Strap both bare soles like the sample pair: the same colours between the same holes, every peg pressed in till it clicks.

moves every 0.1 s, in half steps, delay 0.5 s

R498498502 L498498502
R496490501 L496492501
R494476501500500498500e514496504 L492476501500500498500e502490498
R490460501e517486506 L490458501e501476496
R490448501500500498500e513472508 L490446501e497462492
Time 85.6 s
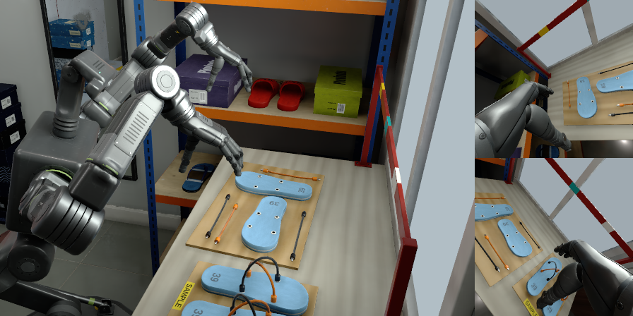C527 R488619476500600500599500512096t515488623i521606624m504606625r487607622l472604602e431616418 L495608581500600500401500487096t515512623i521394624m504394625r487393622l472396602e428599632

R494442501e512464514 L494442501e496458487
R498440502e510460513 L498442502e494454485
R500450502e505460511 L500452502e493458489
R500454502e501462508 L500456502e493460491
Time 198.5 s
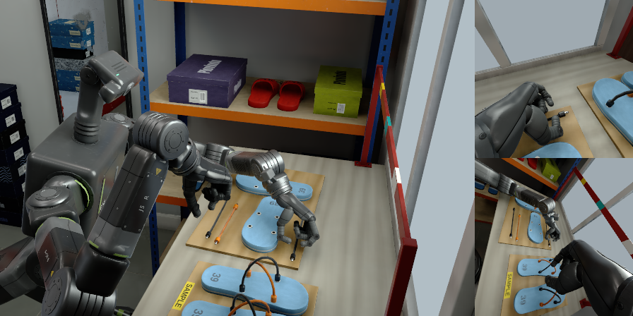C527 R488626446500600501572499570011t515529624i515565625m506544574r490540566l479539560e440638394 L542682487487585449403500524011t517472606i518435607m506456575r490460566l479461560e487669582

hold
hold
Lt500495500i500505500
hold
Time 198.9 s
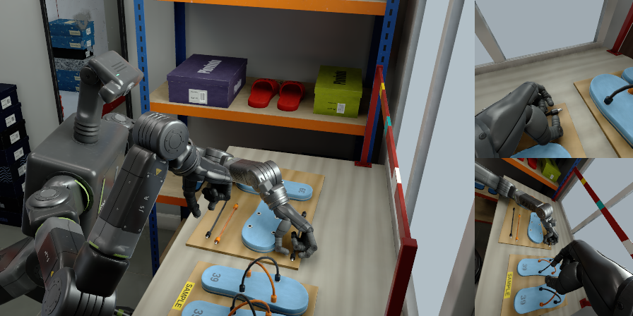C527 R488626446500600501572499570011t515529624i515565625m506544574r490540566l479539560e440639394 L541687484488585449403500523011t517472606i518435607m506456575r490460566l479461560e486672580

Li500505500
Lt500498500i500505500
Li501505500
Lt500498500i501505500
Lt500499499i500502499m500500499r500500499l500500499
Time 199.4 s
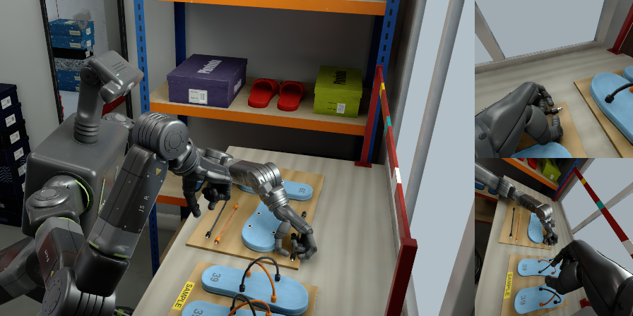C527 R488626446500600501572499570011t515529624i515565625m506544574r490540566l479539560e440638394 L541688484488585449403500523010t517471606i518436607m506456575r490460566l479461560e486673581

Lt501496498i501505498m500500497r500500497l500500498
Lt501494496i501507496l501500497
Lt501494497m500500497r500500497
Lt501493497m500500497r500500497l501499497
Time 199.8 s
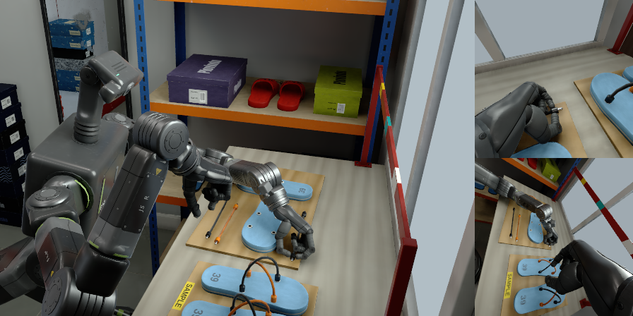C527 R488626446500600501572499570011t515529624i515565625m506544574r490540566l479539560e440639394 L541688484488585449403500523003t517467607i518442608m506457575r490460566l479461560e486673581

Lm500500497r500500497
Lm500500497r500500497l500500498
Lm500500497r500500497l500500498
hold
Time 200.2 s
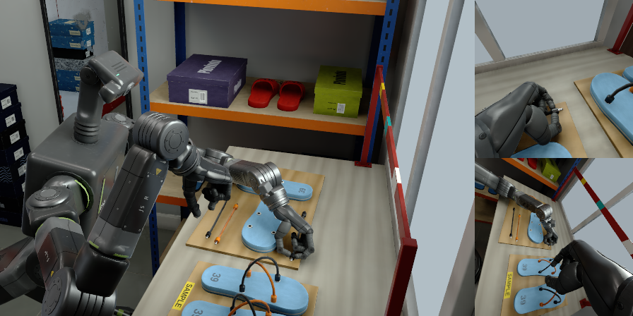C527 R488626446500600501572499570011t515529624i515565625m506544574r490540566l479539560e440639394 L541688484488585449403500523001t518466606i519444608m506456572r490460564l479461558e486673581

Li501507496m500500497r500499498l500499498
L498492502t501491496i502509496m500500497r500499498l500499498
L498484502i502509495
L497472506504506499500t501490495m500499498r499499499l500499499
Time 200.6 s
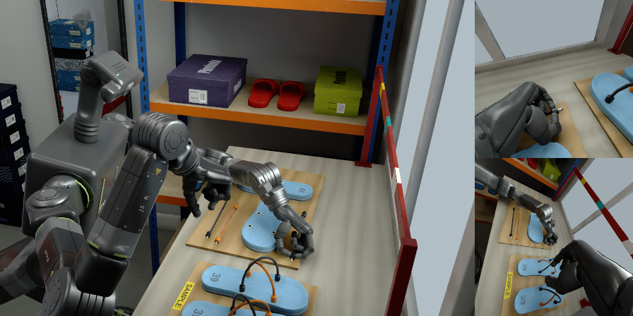C527 R488626446500600501572499570011t515529624i515565625m506544574r490540566l479539560e440639394 L541688484488585449403500523001t518466606i519444608m506456568r490460560l479460555e486673581

L499464510506512499500
L500458516510520497500
L499454522515526496500r500499499
L499452526517530492500
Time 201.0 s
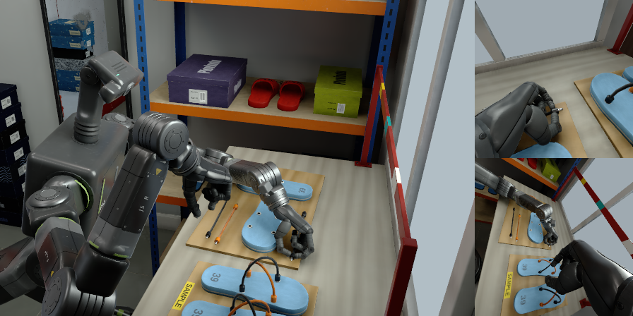C527 R488626446500600501572499570011t515529624i515565625m506544574r490540566l479539560e440639394 L541687484488585449403500523001t518466606i519444608m506456564r490459557l478459552e486673581

L499452526517532492500
L499454526517534490500
L499452526517534490500
L499454526515534490500
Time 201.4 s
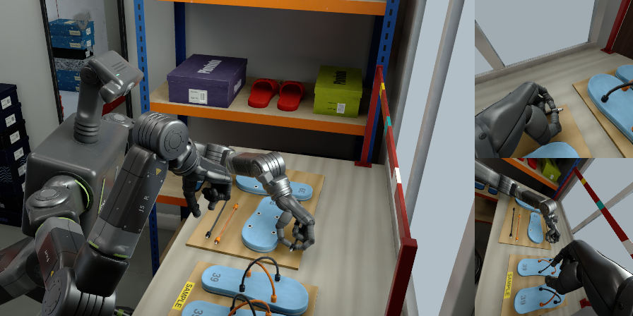C527 R488626446500600501572499570011t515529624i515565625m506544574r490540566l479539560e440638394 L541681486484588456405499533001t518466606i519444608m506455563r490458557l478458551e488668580

L499452526514534488500
L498454528514534486500
L498456530514534486500
L498462532514534486500
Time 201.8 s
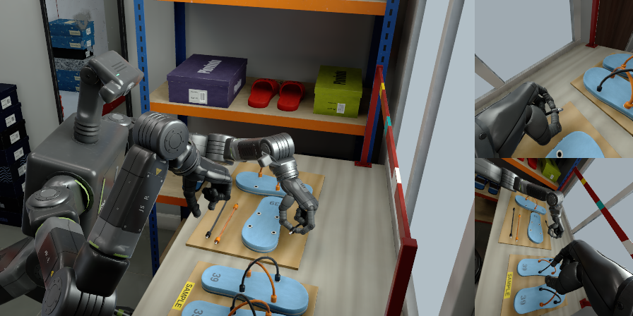C527 R488626446500600501572499570011t515529624i515565625m506544574r490540566l479539560e440638394 L541672492481594471416500554001t518466606i519444608m506455563r490458556l478458551e490659580

L497470536512534483500
L496482544510532483500e499484522
L496490548510532483500e498490528
L495494552508534483500
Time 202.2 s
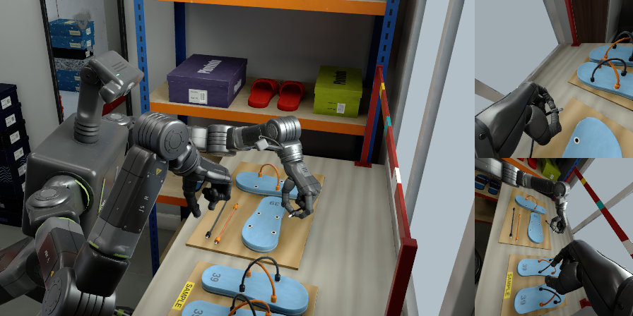C527 R488626446500600501572499570011t515529624i515565625m506544574r490540566l479539560e440639394 L541663498485598486431500572001t518466606i519444608m506455563r490458556l478458551e491651580

L496498550508534483500
L497498552506534483500
L497498552504534480500
L497498552504534480500
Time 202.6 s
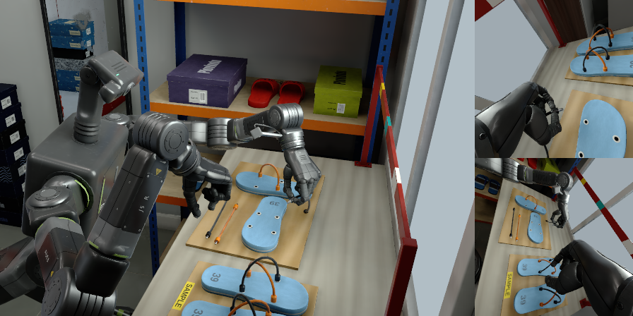C527 R488626446500600501572499570011t515529624i515565625m506544574r490540566l479539560e440638394 L541658506494600497450500586001t518466606i519444608m506455563r490458556l478458551e491646582

L495496552503534480500
L495496552502532482500
L495498552500532482500
L497498552499534480500
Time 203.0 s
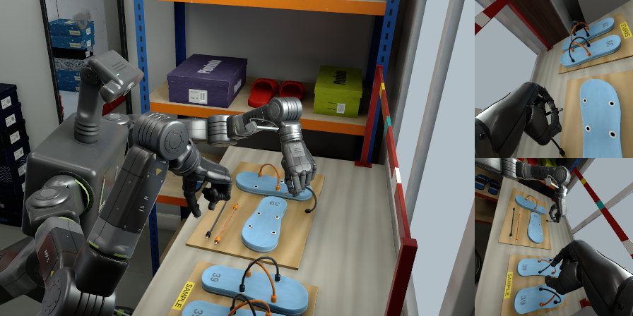C527 R488626446500600501572499570011t515529624i515565625m506544574r490540566l479539560e440638394 L541657516507600502472500596001t518466606i519444608m506455563r490458556l478458551e490647589

L497498552499534480500
L497498552498532482500
L495498552496532481500
L495498552494534481500
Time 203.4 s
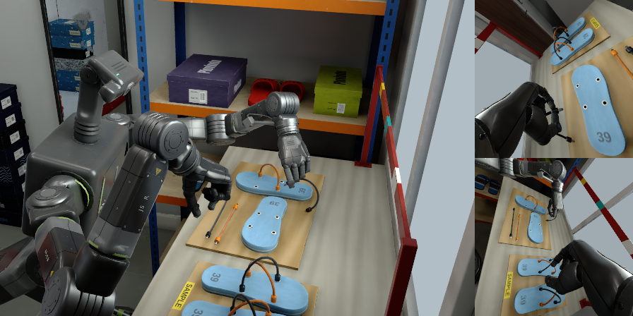C527 R488626446500600501572499570011t515529624i515565625m506544574r490540566l479539560e440638394 L541657527521598501496500600001t518466606i519444608m506455563r490458556l478458551e488649597

L495498552492534481500e483512536
L497498554492534483500
L497498554492532483500
L497498552490532483500
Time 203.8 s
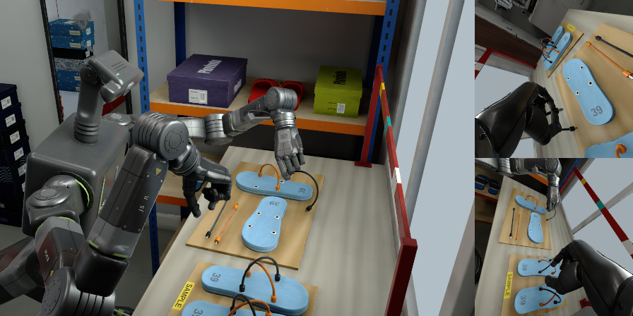C527 R488626446500600501572499570011t515529624i515565625m506544574r490540566l479539560e440639394 L542657537534594492520501598001t518466606i519444608m506455563r490458556l478458551e486653605

L496498550488532482500
L497500552488534484500
L496502550488534484500
L496510546486532486500
